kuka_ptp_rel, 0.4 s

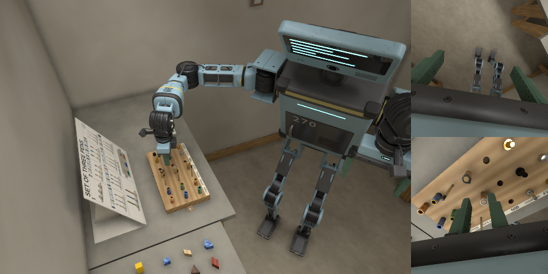R joints 110 73 -85 95 -92 89 -101, 483 -477 119, 0 0 -100, -85 -53 0, 28. L joints 142 34 -79 87 -68 116 -120, 483 193 412, 0 1 -100, 0 -100 -1, 110. Torso joints 412. Base. Camera 1069 91 988, -61 -40 -68, -53 85 -2

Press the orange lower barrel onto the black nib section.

R: PTP_REL {A1 1.06, A2 -14.87, A3 -0.73, A4 -11.62, A5 -0.53, A6 0.40, A7 3.24}
